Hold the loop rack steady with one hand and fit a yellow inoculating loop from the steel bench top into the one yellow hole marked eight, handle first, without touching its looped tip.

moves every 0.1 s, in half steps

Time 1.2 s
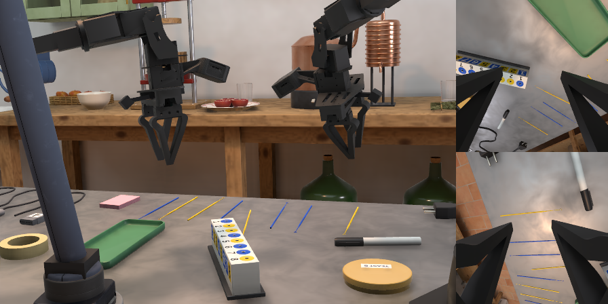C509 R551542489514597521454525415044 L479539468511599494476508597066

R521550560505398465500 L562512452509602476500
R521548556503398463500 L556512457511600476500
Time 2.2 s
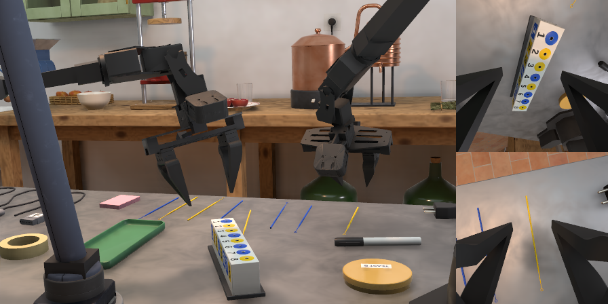C509 R556560506518588543587506452044 L495551458526596488591479535066

R507520519499454480500 L513508494512552484500
R506514513500474488500 L509500495506532489500
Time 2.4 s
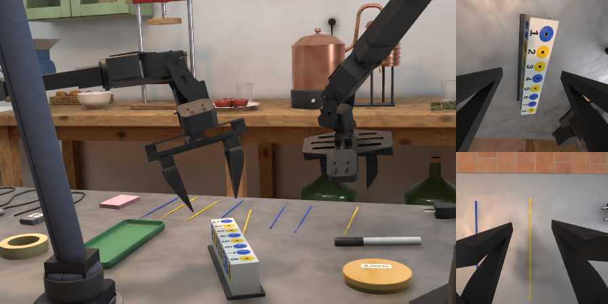C509 R557562508517588545593501463044 L496553458527595487595476520066

L506494497503516491500
R503500506
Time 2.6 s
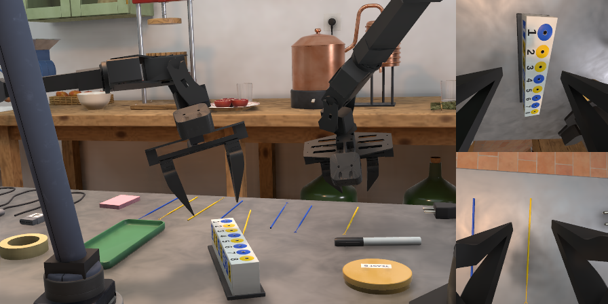C509 R557563508517588545594499466044 L496554457527595486595475516066

hold
R503496504502500500475
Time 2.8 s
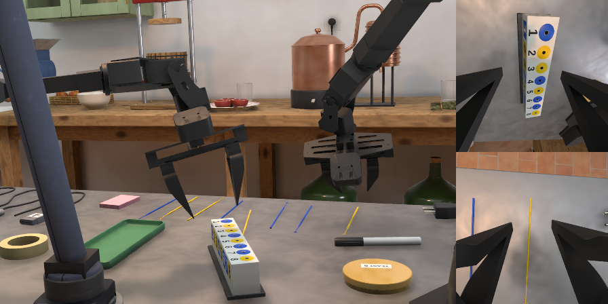C509 R557563508517588545594499466044 L496555457527595486595475516066

R498500502 L508478499501500494500
R494504501502504502500 L512484496503500493500
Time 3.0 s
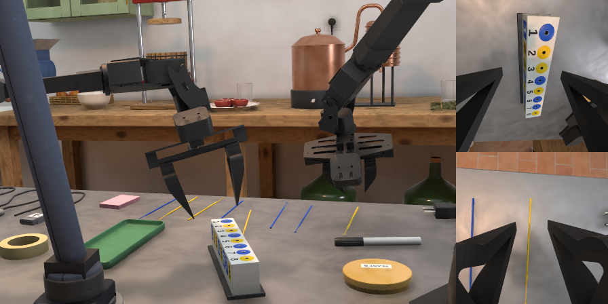C509 R557564508518588545594499465031 L496555457527595486595475516066

R490512500504508501500 L517498491
R486520498504512501500 L518514487
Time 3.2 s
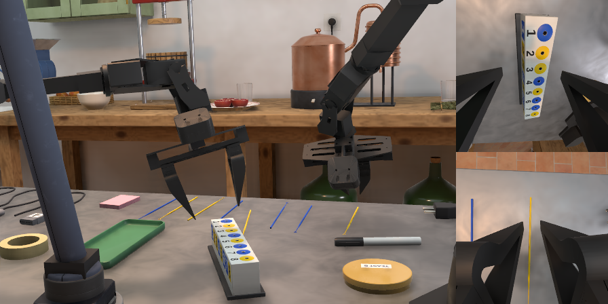C509 R557565508519587545593500462019 L497556457528595487595474516066

R488528498504512499500 L522524487503500493500
R490534498504508499500 L525522490503500491500
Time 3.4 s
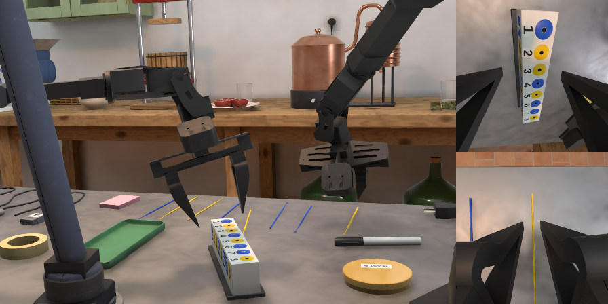C509 R556567508520587545591500458019 L498559456529595487595473516066

R496534499 L525522494
R498532500 L522520499
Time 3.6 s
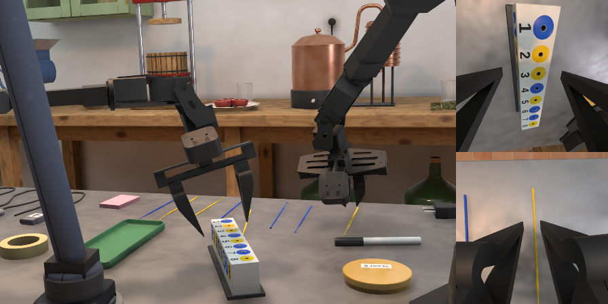C509 R555571508521587545590501457019 L500562456529595488595473515066

R500524500 L518514501
R498518502 L516502502
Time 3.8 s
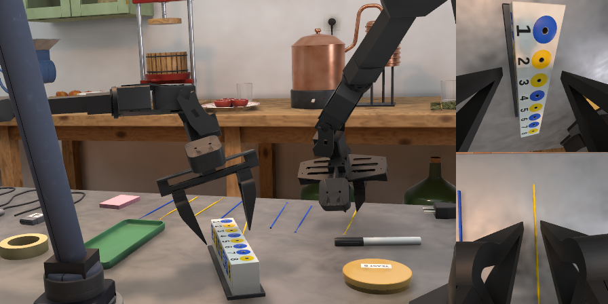C509 R555573507521587545590500457019 L500565456529595487595473516066

R498510502 L514494502
hold
